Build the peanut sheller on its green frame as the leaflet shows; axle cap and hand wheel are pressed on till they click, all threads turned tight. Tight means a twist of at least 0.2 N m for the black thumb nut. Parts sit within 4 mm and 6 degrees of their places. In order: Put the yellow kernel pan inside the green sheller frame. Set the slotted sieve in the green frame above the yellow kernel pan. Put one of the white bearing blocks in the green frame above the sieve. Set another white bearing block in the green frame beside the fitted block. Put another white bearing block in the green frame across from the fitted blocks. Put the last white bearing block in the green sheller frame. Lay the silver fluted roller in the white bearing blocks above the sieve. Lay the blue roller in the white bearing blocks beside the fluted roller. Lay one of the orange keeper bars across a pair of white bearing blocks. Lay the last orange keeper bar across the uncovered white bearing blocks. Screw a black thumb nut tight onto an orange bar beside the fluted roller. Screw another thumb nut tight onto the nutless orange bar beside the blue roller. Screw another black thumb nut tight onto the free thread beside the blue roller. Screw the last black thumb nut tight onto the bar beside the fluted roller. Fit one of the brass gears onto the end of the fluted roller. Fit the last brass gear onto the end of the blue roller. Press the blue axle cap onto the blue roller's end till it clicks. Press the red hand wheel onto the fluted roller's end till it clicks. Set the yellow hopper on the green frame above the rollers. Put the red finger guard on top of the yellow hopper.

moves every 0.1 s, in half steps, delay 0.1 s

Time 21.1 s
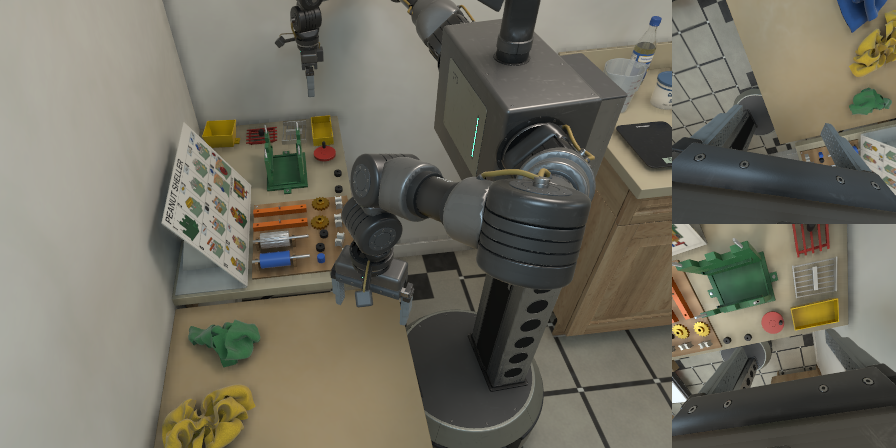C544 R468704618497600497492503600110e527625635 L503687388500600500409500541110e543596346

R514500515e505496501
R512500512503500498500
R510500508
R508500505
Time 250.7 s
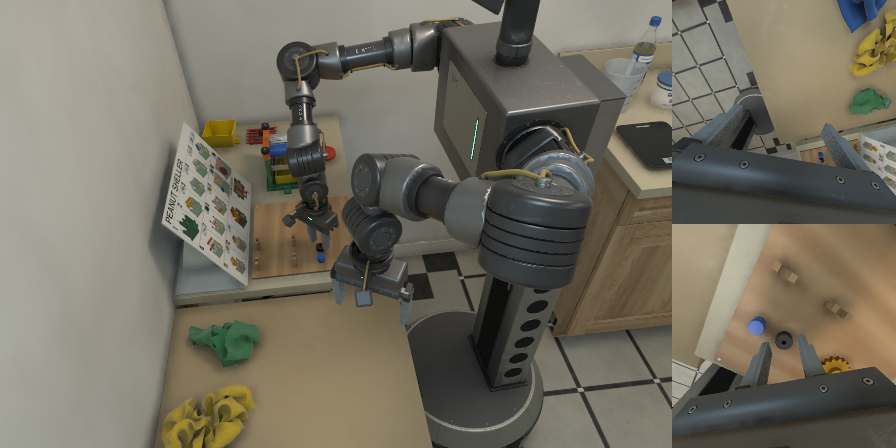C544 R472758496500600500423500564036e468650543 L503687388499600500409500541110e543596346

R500514500
hold
hold
hold
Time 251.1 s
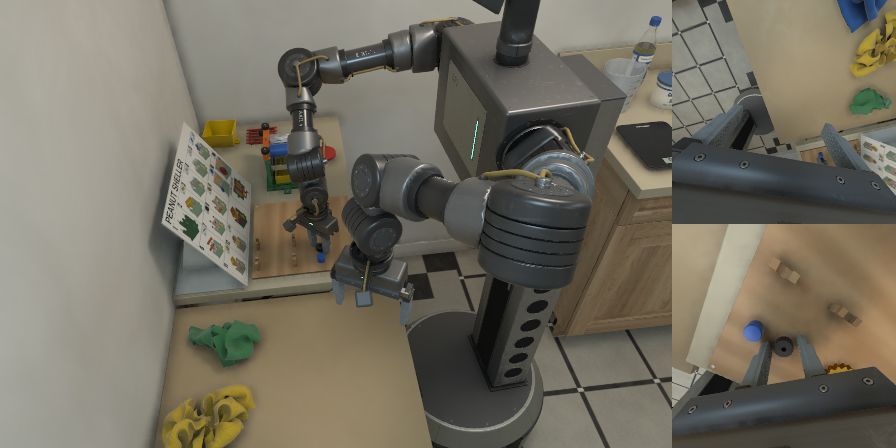C544 R472762496500600500423500564036e468653543 L503687388500600500409500541110e543596346

R500500500500500500463
hold
hold
hold
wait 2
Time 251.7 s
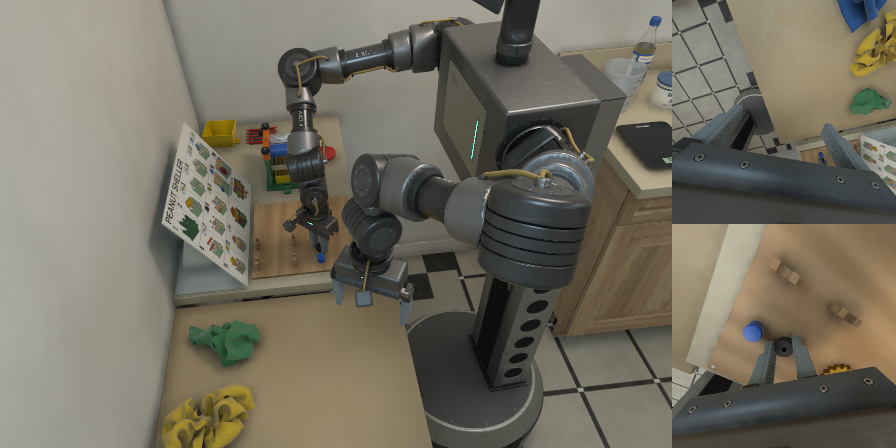C544 R472762496500600500423500564024e468653543 L503687388500600500409500541110e543596346

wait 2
R500474507
R498446520
R492420542500498500500
R489408564500496500500
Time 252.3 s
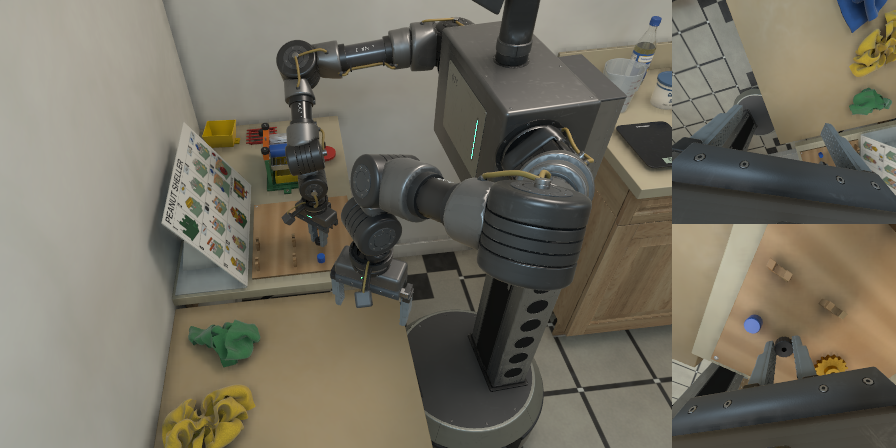C544 R472755498500600500423500564024e467649545 L503687387500600500409500541110e543596346

R486402583500494500500
R485402593500494500500
R485412600502492499500e525420604
R482418606502492499500e534426605
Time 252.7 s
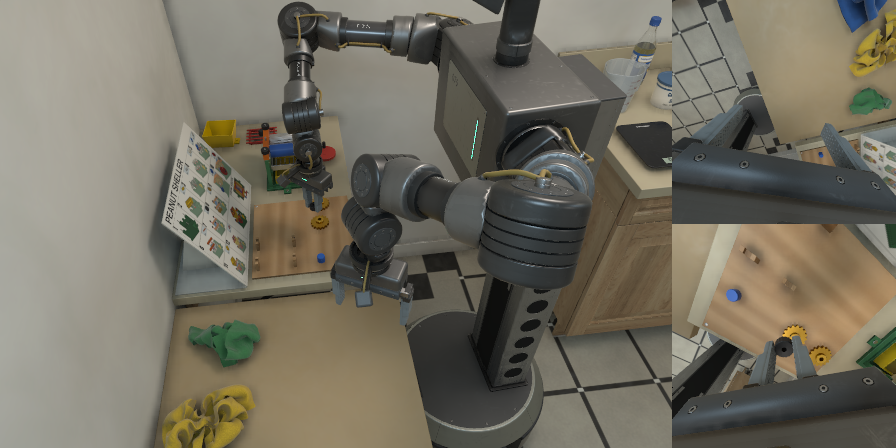C544 R469735515499600499421500561024e469634563 L503687388500600500409500541110e543596346

R481434613502492499500e543444612
R479448622500492500500
R479468629500492500500e558498626
R478482632502492499500
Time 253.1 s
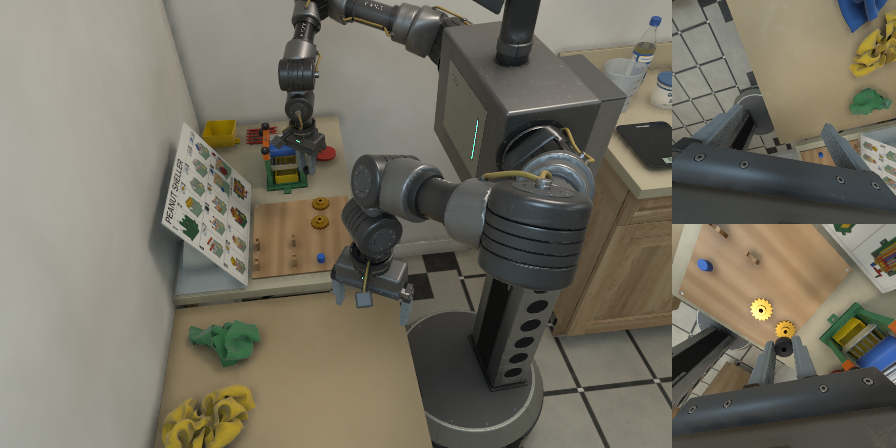C544 R465723538499600500417500556024e477622586 L503687387500600500409500541110e543596346

R477494634502492499500
R477498634502490499500
R476500633500490500500
R478500632500490500500e566522575
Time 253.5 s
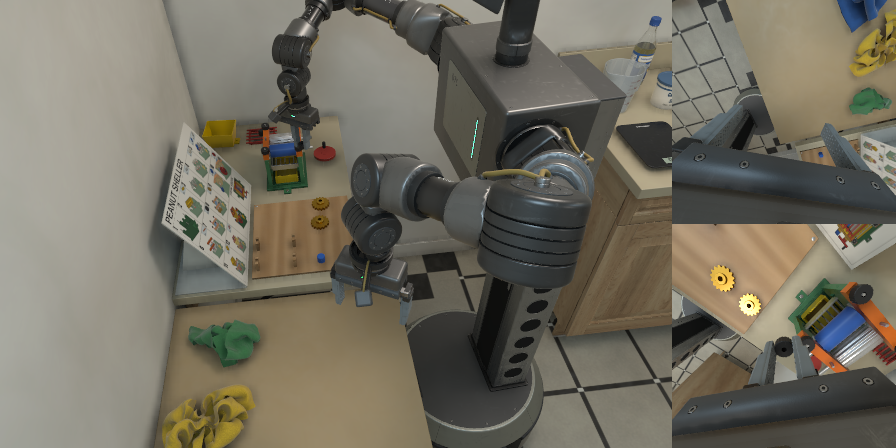C544 R461721565500600500414500551024e490624608 L503687388500600500409500541110e543596346

R478500632501492502500e561522564
R480500626503492501500
R481502609503492501500
R483506589
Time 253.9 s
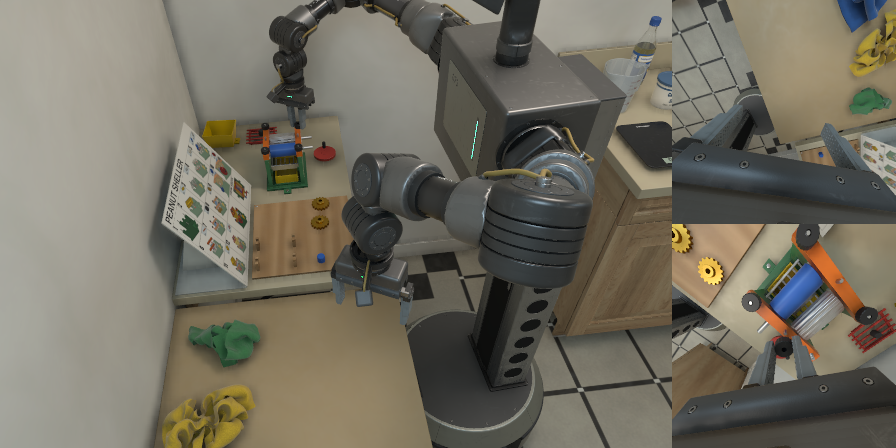C544 R457721588500600499411500546024e503628621 L503687388500600500409500541110e543596346

R488512565501494502500
R492516545
R495512524
hold
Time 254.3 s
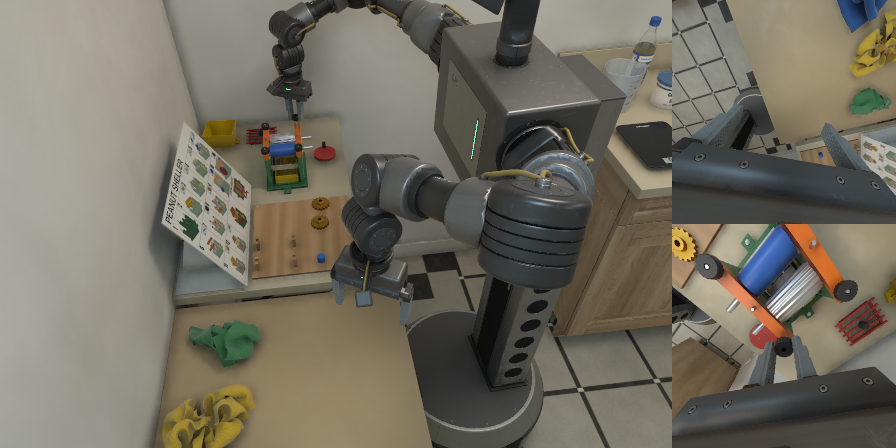C544 R455724604500600500410500543024e507630625 L503687388500600500409500541110e543596346

R500500500
hold
hold
hold
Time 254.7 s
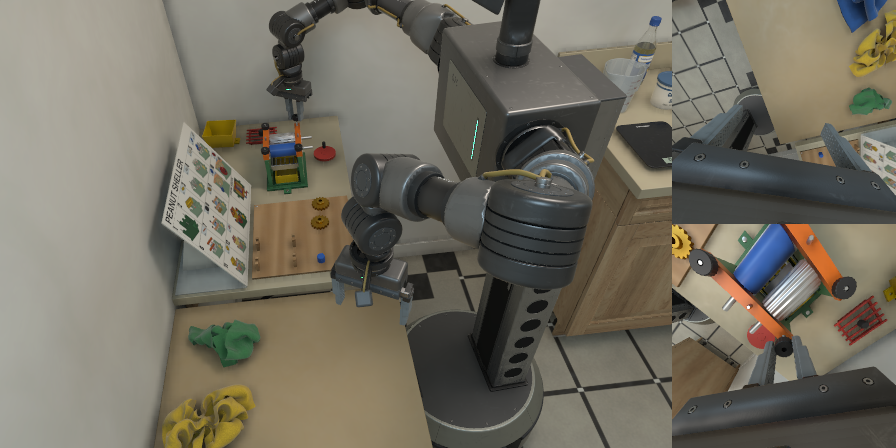C544 R454724604499600500410499543024e507631625 L503687388500600500409500541110e543596346

R500510500
R499518498
R499522498
R499520498e493520497
